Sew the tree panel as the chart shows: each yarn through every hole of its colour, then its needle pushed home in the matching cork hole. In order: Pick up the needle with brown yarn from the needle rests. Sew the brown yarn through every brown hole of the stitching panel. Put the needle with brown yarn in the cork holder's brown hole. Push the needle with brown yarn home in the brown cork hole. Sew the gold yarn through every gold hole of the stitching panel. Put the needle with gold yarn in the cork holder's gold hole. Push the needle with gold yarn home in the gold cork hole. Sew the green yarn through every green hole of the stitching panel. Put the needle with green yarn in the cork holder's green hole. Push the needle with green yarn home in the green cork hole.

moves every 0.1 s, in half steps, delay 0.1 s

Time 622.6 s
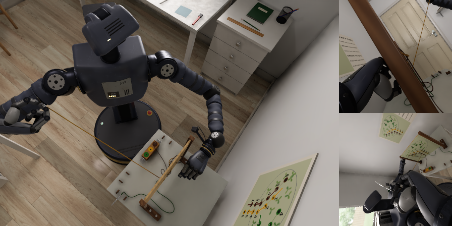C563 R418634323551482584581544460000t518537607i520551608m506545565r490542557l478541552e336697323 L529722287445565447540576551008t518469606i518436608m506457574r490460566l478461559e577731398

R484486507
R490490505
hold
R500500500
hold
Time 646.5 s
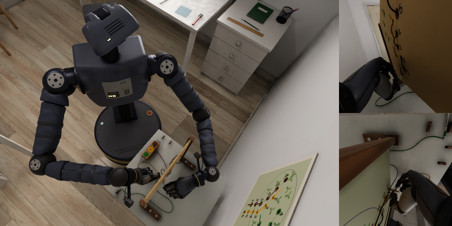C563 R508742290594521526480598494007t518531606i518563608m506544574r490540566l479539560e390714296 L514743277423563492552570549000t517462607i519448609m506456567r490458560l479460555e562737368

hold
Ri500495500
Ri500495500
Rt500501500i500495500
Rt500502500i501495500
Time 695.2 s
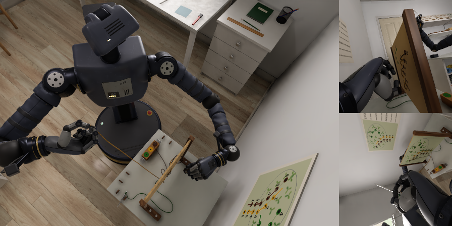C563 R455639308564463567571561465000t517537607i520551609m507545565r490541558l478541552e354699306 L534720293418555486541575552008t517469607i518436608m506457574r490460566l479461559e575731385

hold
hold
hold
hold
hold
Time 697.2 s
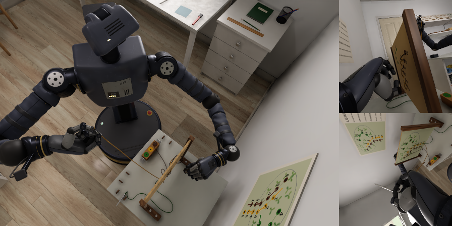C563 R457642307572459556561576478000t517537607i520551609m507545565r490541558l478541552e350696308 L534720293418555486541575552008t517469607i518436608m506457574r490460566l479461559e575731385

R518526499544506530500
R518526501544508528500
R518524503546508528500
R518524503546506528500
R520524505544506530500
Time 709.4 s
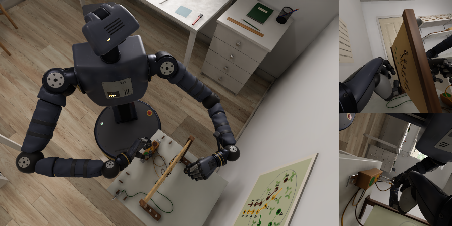C563 R500737320594534505496497600007t517531607i518563608m507543574r490540566l479539559e379712298 L534720293418555486541575552008t517469607i518436608m506457574r490460566l479461559e575731385

hold
hold
hold
hold
hold
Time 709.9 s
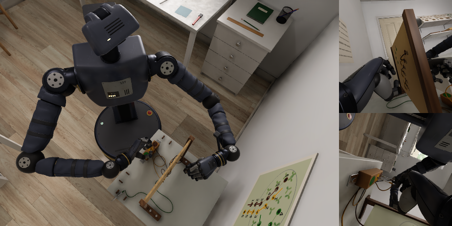C563 R500737320594534505496497600007t517531607i518563608m507543574r490540566l479539559e379712298 L534720293418555486541575552008t517469607i518436608m506457574r490460566l479461559e575731385

hold
hold
hold
hold
hold
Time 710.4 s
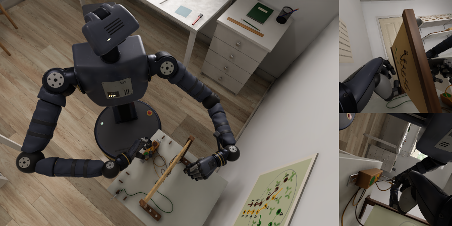C563 R500737320594534505496497600007t517531607i518563608m507543574r490540566l479539559e379712298 L534720293418555486541575552008t517469607i518436608m506457574r490460566l479461559e575731385

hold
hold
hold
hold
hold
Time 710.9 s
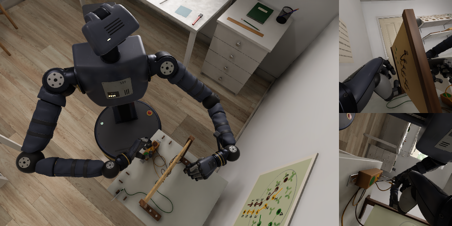C563 R500737320594534505496497600007t517531607i518563608m507543574r490540566l479539559e379712298 L534720293418555486541575552008t517469607i518436608m506457574r490460566l479461559e575731385

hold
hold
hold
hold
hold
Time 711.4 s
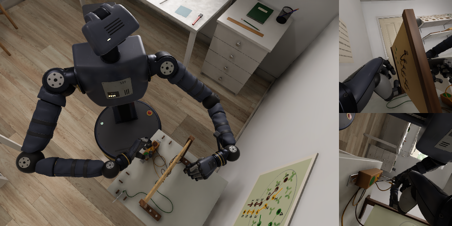C563 R500737320594534505496497600007t517531607i518563608m507543574r490540566l479539559e379712298 L534720293418555486541575552008t517469607i518436608m506457574r490460566l479461559e575731385

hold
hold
R500504500
R498508500
R498510500
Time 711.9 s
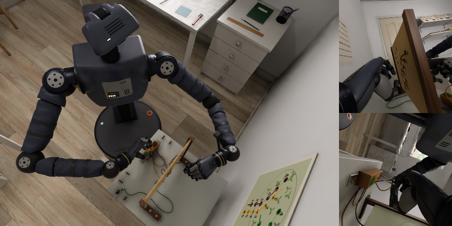C563 R500737320594534505496497600007t517531607i518563608m507543574r490540566l479539559e379712298 L534720293418555486541575552008t517469607i518436608m506457574r490460566l479461559e575731385

R498512500
R500512500
R500514500
R500514500
Ri500500501
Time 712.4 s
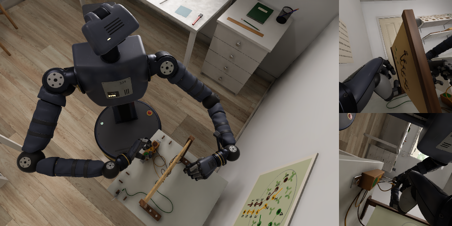C563 R499739320594534505496497600007t517531607i518563607m507543574r490540566l479539559e379713298 L534720293418555485541575552008t517469607i518436608m506457574r490460566l479461559e574731385

hold
R500508498
R500496500
R500482500
R500482500
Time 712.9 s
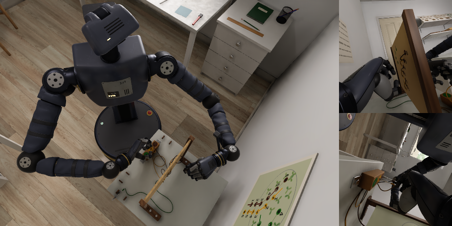C563 R499739320594534505496497600007t517531607i518563608m507543574r490540566l479539559e379713298 L534720293418555486541575552008t517469607i518436608m506457574r490460566l479461559e574731385

hold
hold
hold
hold
hold
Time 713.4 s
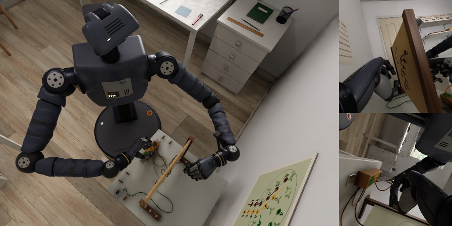C563 R499736320594534505496497600007t517531607i518563608m507543574r490540566l479539559e379712298 L534720293418555486541575552008t517469607i518436608m506457574r490460566l479461559e575731385

hold
hold
hold
hold
hold
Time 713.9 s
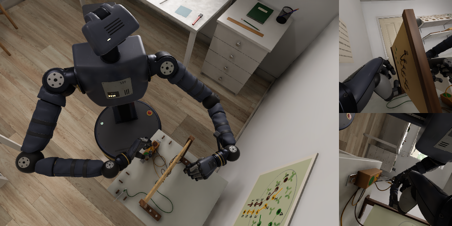C563 R499736320594534505496497600007t517531607i518563608m507543574r490540566l479539559e379712298 L534720293418555486541575552008t517469607i518436608m506457574r490460566l479461559e575731385

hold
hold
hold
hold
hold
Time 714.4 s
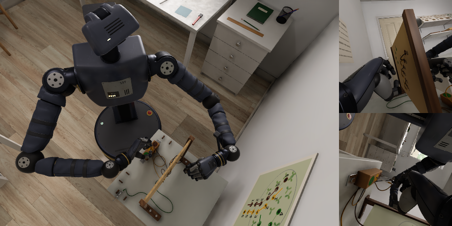C563 R499736320594534505496497600007t517531607i518563608m507543574r490540566l479539559e379712298 L534720293418555486541575552008t517469607i518436608m506457574r490460566l479461559e575731385

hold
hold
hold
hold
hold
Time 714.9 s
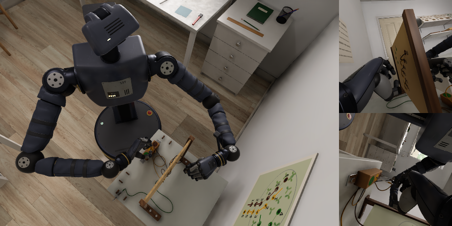C563 R499736320594534505496497600007t517531607i518563608m507543574r490540566l479539559e379712298 L534720293418555486541575552008t517469607i518436608m506457574r490460566l479461559e575731385

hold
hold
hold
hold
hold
